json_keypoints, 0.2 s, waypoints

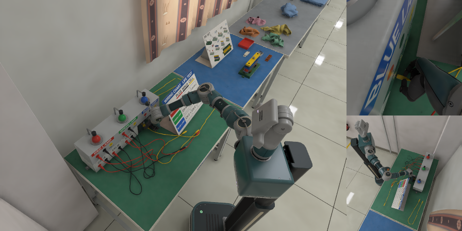R 573 -447 32, 62 20 -76, -50 -64 -58, 0, tips 17 37 106, 19 57 108, 7 45 63, -10 43 57, -22 42 52. Base. Camera 403 467 1249, 0 -65 -76, -100 -5 5
{"arm": {"points": [499.3, -470.5, 123.9, 578.2, -440.2, 38.2, 568.1, -453.1, 26.7], "thumb": [16.7, 37.0, 106.0], "index": [19.0, 57.5, 108.3], "middle": [6.7, 44.7, 63.4], "ring": [-9.9, 42.9, 56.8], "little": [-21.9, 41.7, 51.7]}, "base": [0.0, 0.0, 0.000]}

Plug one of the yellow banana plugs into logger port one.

{"arm": {"points": [505.4, -475.1, 126.1, 584.6, -444.8, 40.6, 574.3, -458.0, 28.8], "thumb": [20.7, 57.9, 92.0], "index": [23.1, 36.4, 92.2], "middle": [6.8, 44.4, 63.2], "ring": [-9.9, 42.9, 55.7], "little": [-21.9, 41.7, 50.6]}, "base": [0.2, -0.1, 0.000]}
